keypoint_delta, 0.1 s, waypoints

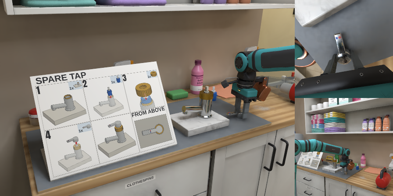R 398 460 1042, -1 100 0, -27 -1 96, 41. Base. Camera 486, 0 35 94, 100 0 0

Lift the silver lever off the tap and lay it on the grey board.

R499501500506499482496499518
